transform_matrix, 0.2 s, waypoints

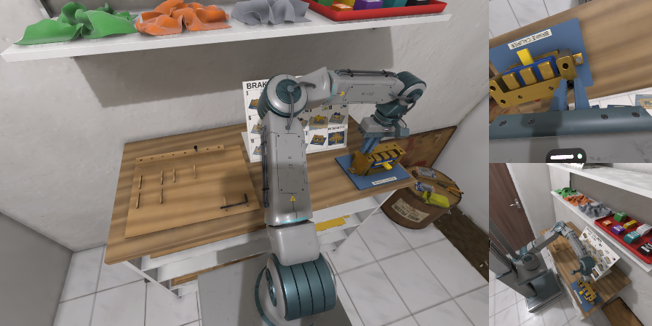R 375 -413 112, 0 0 -100, 21 98 0, 10. Base. Head -15 49. Camera 0 129 610, 64 -17 -75, -26 -96 0
matrix: -0.977 0.212 -0.002 0.375 0.212 0.977 0.001 -0.413 0.002 0.000 -1.000 0.112; gripper: 0.010
base: 0.000 0.000 0.000
head: -0.266 0.848

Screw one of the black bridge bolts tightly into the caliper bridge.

matrix: -0.763 0.646 -0.002 0.376 0.646 0.763 0.002 -0.414 0.003 0.000 -1.000 0.111; gripper: 0.000
head: -0.263 0.848
